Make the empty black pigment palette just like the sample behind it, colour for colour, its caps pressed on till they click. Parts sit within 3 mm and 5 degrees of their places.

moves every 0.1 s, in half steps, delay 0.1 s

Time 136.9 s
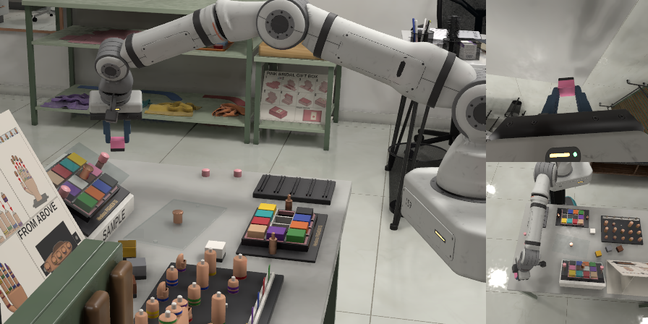C518 R429635685495588547401500488030e518556635

R617490416502568498500
R624500409504572496500
R626500407502572496500
R626500405502574496500
R626500405502574496500
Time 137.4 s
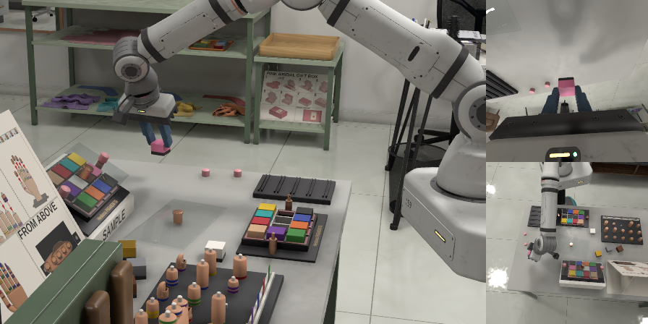C518 R454632667518587545407500537030e526536626

R624500405501574494500
R621500403500572496500
R621504403500572496500
R621508401502574496500
R619516399502574496500
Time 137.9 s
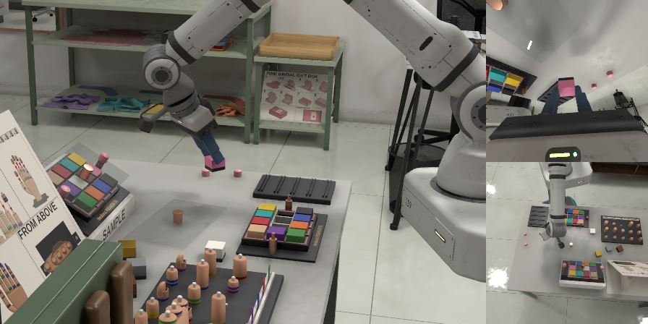C518 R488632642545586524451501587030e534524620

R615524402502572496500
R606528409500566498500
R592528423500558498500
R564520444500542498500
R540514463500528498500
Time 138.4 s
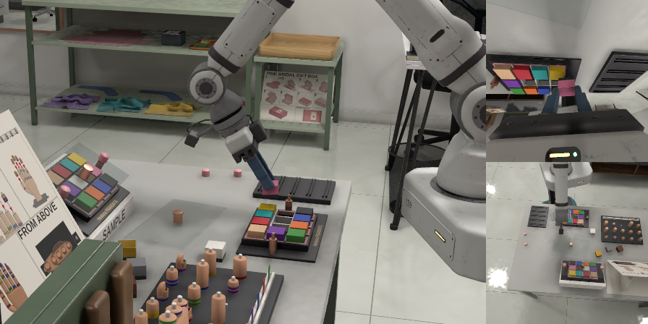C518 R515637619553585497506500600030e543515617

R518508482
R507504493500506500500
hold
hold
R500500500497500492500
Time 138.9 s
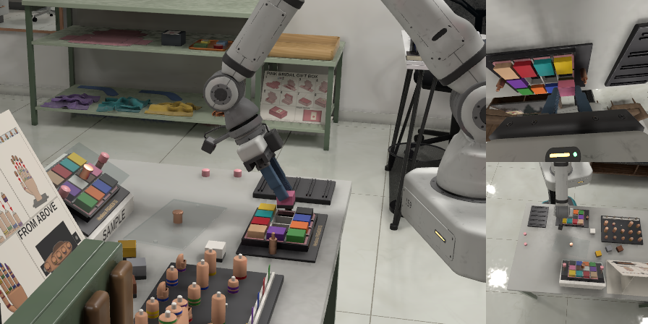C518 R521639615552585490519499598030e544514616

R502502498496500484500
R502506498495500478500
R502506498496500480500
R502502500496500486500
hold
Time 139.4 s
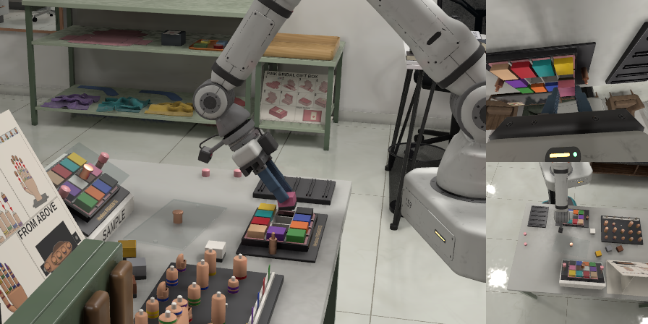C518 R521640614562577488519500598030e539519617

hold
hold
R500504500502500502500
R498510500502498502500
R498512500500498502500
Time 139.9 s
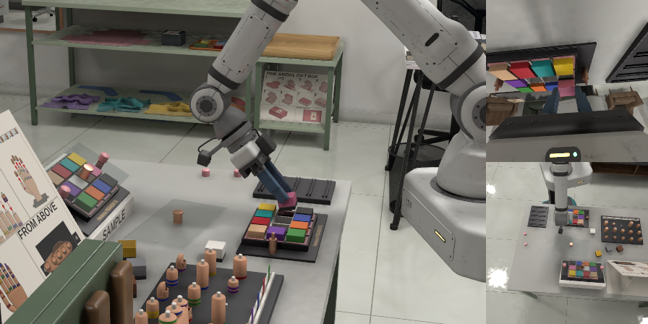C518 R521640614564576488519500598030e538520617

R498512500
R498510500
R498510498500500502500
R500512498501500506500
R502512500503500510500
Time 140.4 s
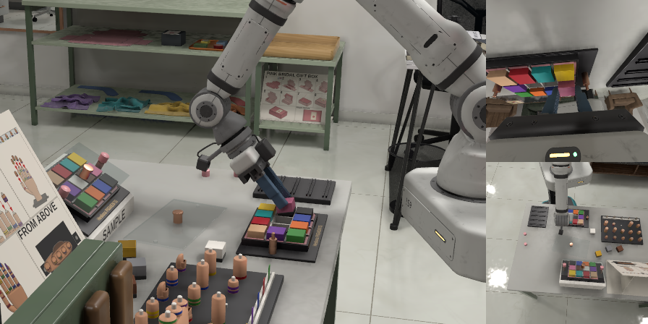C518 R520643614563577489518500598030e536521617

R504514500503500512500
R504514500501500510500
R504510500
hold
hold
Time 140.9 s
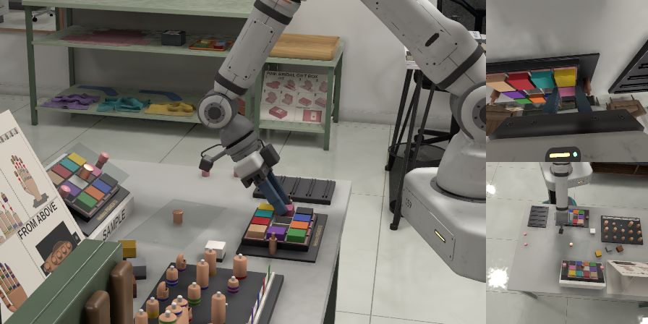C518 R521646614557582489518500598030e538520617

R502500500500500498510
R502500500500500498506
hold
hold
hold
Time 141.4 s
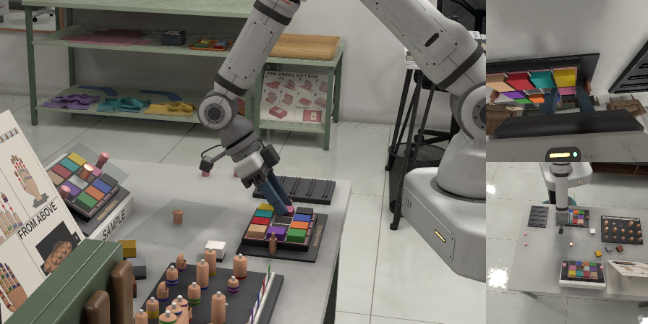C518 R521646614557581489518500598036e537520617

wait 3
R502488500
R500474498
R493458491500498504500
R479446476501496506510
R460440452499492512500
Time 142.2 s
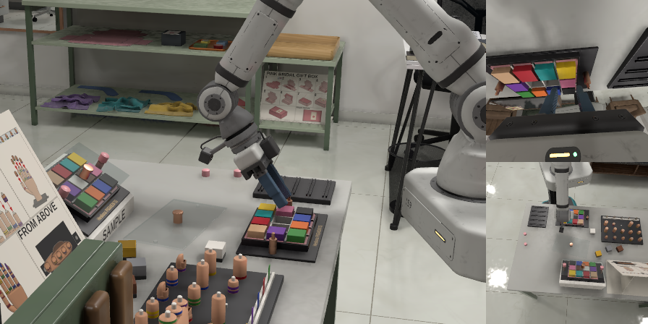C518 R520642614557582490518500598036e540518616

R439442429500488516500
R421454409498484520500
R411468396499482524500
R407484392499482526500
R405494390499482526500
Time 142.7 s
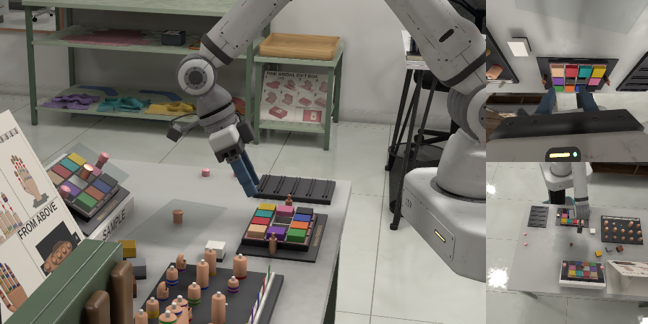C518 R503629593543590496505502600046e545513605

R405502390497482527500
R402504389497482527500
R404504388497482527500
R402504389497482527500
R403508391497482527500
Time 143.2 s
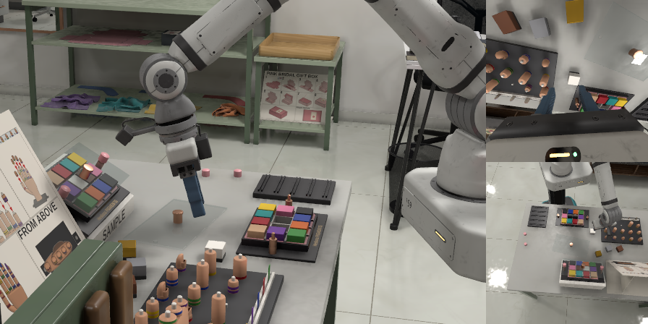C518 R479629565523597500489503599046e540520590

R405516392499482526500
R412528400499484524500
R423540412499486522500
R444546438498490516500
R463546462497494512500
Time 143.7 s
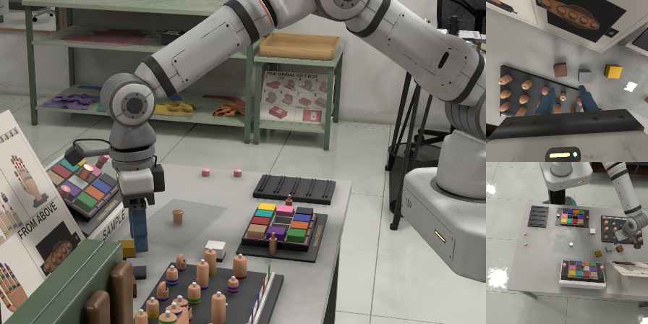C518 R458635540504600501475500597046e533535577

R482536484
R494522497
R498510500
hold
hold
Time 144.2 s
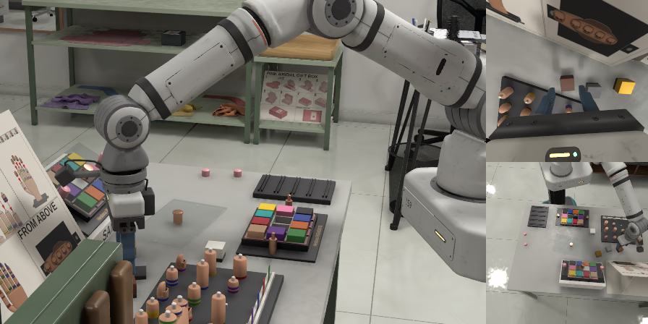C518 R455641536500600500473500596046e530541573

hold
R500508502
R498518502
R498528502
R498530500500500500492
R500524500
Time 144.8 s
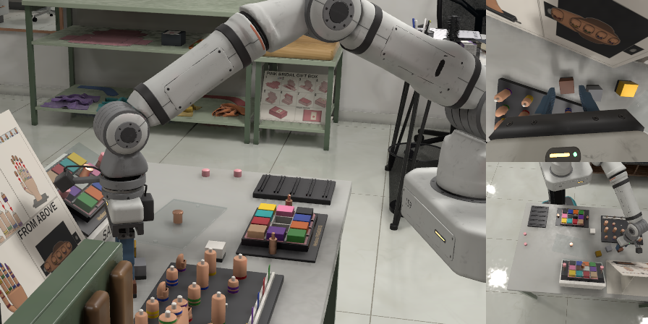C518 R454645537500600500473500596046e529543573

R500516500
hold
hold
hold
R500500500500500500462
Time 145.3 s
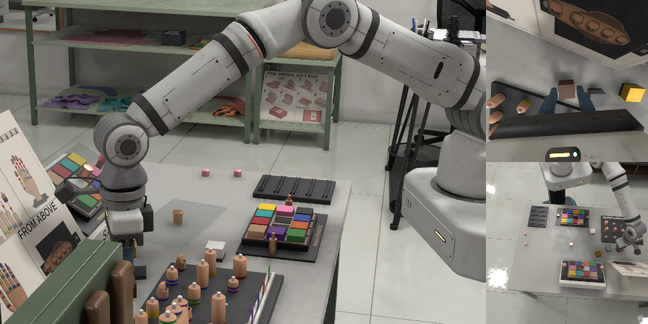C518 R454648537500600500473500596038e528545573

hold
hold
hold
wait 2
R500484500
R502468500
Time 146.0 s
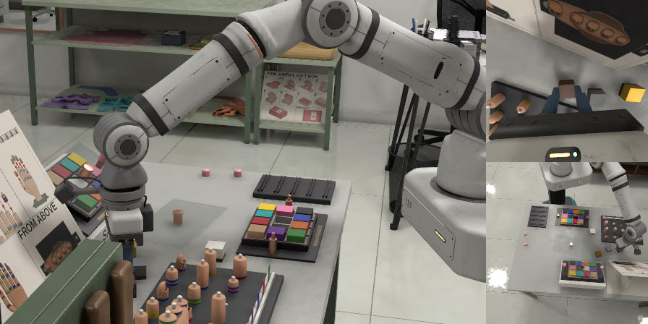C518 R454648537500600500473500596030e528545573

R502444500
R504432502
R509424509500502500500
R521426522500504500500
R541436543500508498500
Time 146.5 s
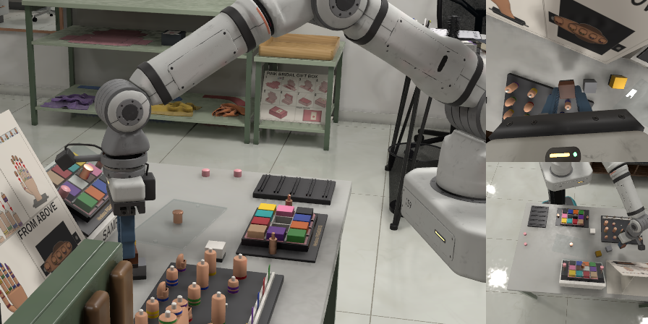C518 R455634538500600500474500597030e531538574

R560454563500512496500
R578474581498516496500
R587490592498518496500
R594498598498518496500
R594500598497518494500
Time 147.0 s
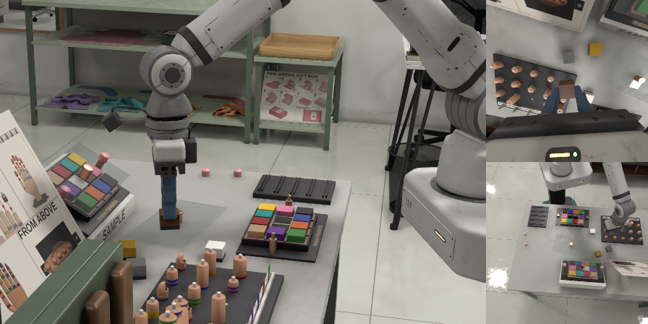C518 R472625556501600498486503599030e543519585

R594500598497520494500
R594500600497520494500
R594506598498518496500
R594514598500518496500
R592530598500518496500
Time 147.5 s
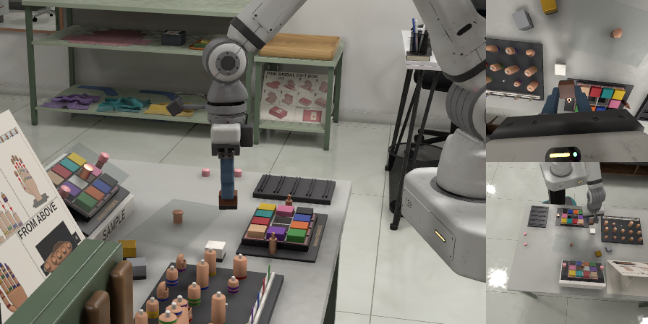C518 R496626581504600494502506600030e558505598

R590542596497518494500
R583550589498518496500
R573550576498516496500
R553538554500510498500
R532524534500506498500
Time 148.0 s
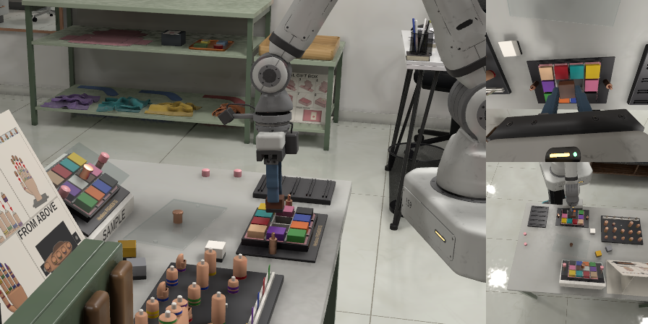C518 R516637602506599491517508598030e564500609

R514510516
hold
hold
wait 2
R500506500
R498512500
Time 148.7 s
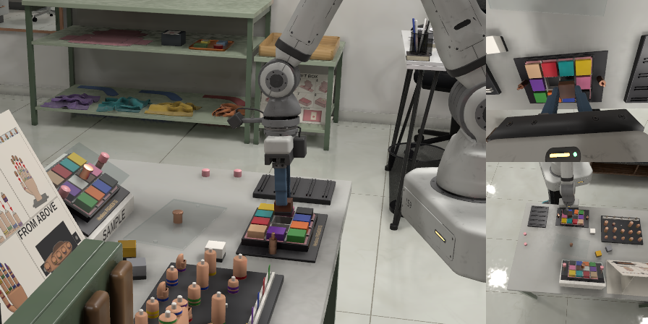C518 R519639606507599491519508598030e563501611

R498516500
R498514500
R498510502
R498508504502500502500
R500510502507500505500
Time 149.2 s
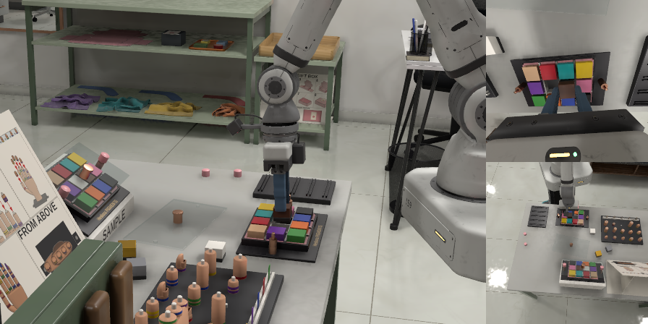C518 R519642606507599491519508598030e560502611

R502512498513500509500
R504512496515500508500
R502512498511500507500
R502508500
R500502500502500502500
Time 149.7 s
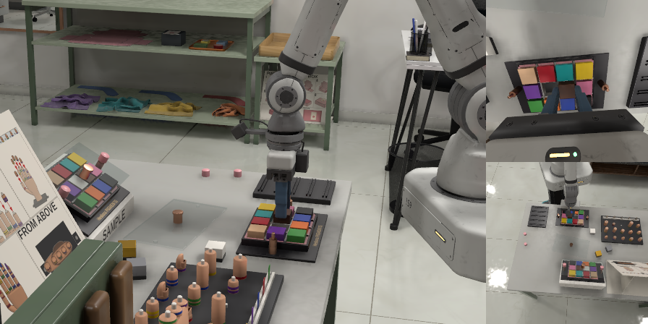C518 R519645605501600499518500598030e560503608

hold
hold
hold
R500500500500500500510
R500500500500500500506
hold
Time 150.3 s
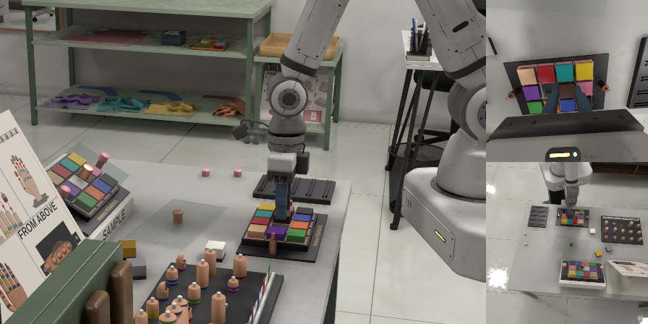C518 R519645605500600500518500598030e560503608

hold
hold
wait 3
R502490500
R500480498
R491466489
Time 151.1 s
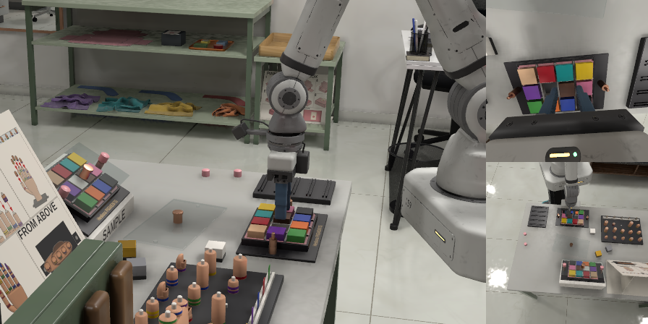C518 R519644605500600500518500598036e560503608

R477458477500500500510
R454460453
R435472429500498500500
R415490407
R405506398
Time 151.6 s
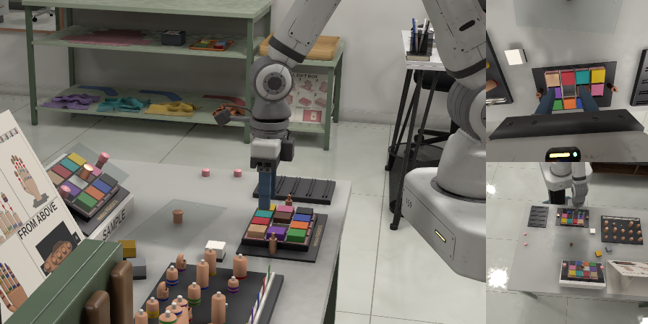C518 R511636597500600501518499598046e563501604

R408518402498498500500
R419526415
R442524438
R463518462
R482508482
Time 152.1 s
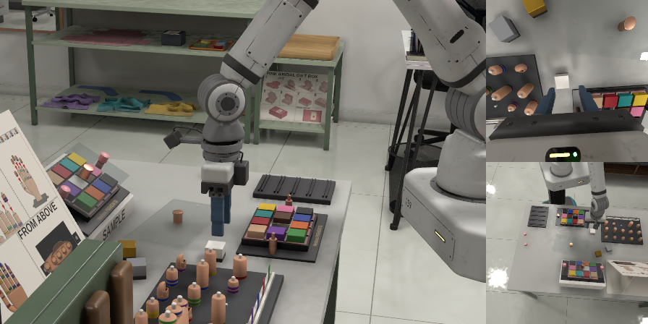C518 R490641574501600500516499599046e549512593

hold
hold
R502500502500498500500
hold
hold
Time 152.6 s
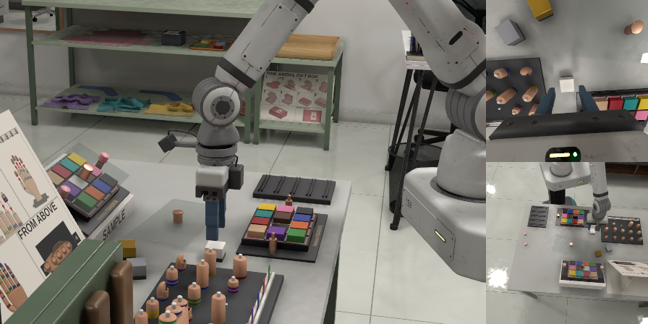C518 R489642572500600500516500599046e547513592

R500508500
R500518500
R500526500
R500528502500500500492
R500522502
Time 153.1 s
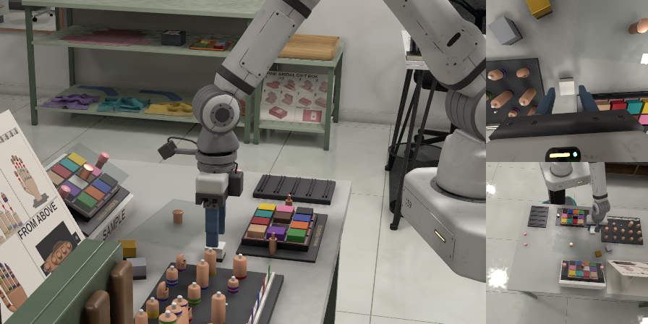C518 R489645572500600500516500599046e546515591

R500516500
hold
hold
hold
R500500500500500500462
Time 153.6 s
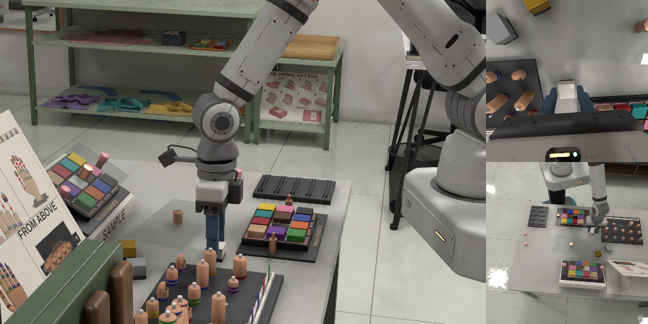C518 R489648573500600500516500599038e544517590

R500500500
hold
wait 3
R500484500
R502464502
R511440509
